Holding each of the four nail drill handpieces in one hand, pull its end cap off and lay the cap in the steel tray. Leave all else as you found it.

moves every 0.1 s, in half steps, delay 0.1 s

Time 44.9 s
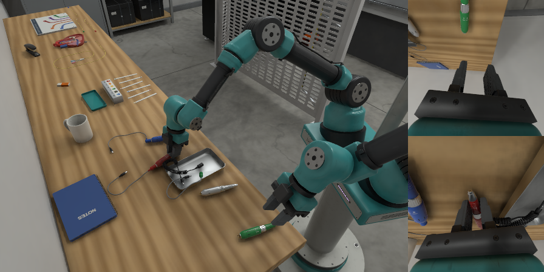C543 R468692435484597484571500430019 L543655343452586485531500405035

R500474500 L489488518506496497500
R500452500 L478480535509494494500
R500436498500498502500 L470472547513492491500
R500420502499496504500 L465466560516490489500
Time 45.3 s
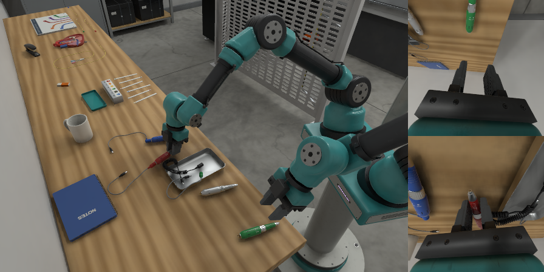C543 R468686435484597484571500430019 L540652347455588487534503406035

R502410502499494506500 L462462567518488488500
R509402504500494508500 L461462571518488488500
R518400507500492508500 L462464567518488488500
R529398515500490508500 L464464564518488488500
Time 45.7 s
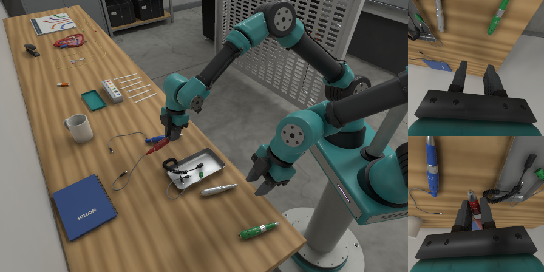C543 R469667436481597483574503432019 L532644361463593495542512410035

R538398517498490509500 L465466560517490491500
R545402522498492509500 L464466558517490491500
R552408527500492508500 L463464560516490489500
R561414529500490510500 L462460565518488488500
